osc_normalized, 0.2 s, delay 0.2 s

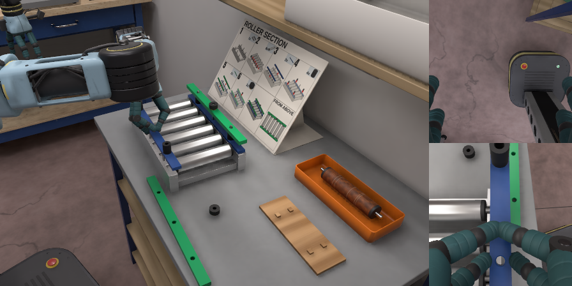R 400 -284 947, -17 -48 -86, -95 32 0, 0, tips 19 -6 126, 19 4 125, -19 15 130, -19 -16 131. L 330 291 993, 0 0 -100, 0 -100 0, 112, tips 19 66 131, 19 -66 131, -19 -66 131, -19 66 131. Base. Camera -52 -954 1482, 57 57 -59, 71 -71 0

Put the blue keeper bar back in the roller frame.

[0.048, 0.097, -0.004, 0.000, 0.000, 0.000, 1.00, 0.000, 0.000, 0.000, 0.000, 0.000, 0.000, 0.000, 0.000, 0.000, 0.000, 0.000, 0.000, 0.000, 0.003, -0.001, 0.000, 0.000, 0.000, -1.00, 0.000, 0.000, 0.000, 0.000, 0.000, 0.000, 0.000, 0.000, 0.000, 0.000, 0.000, 0.000, 0.000, 0.000, 0.000]
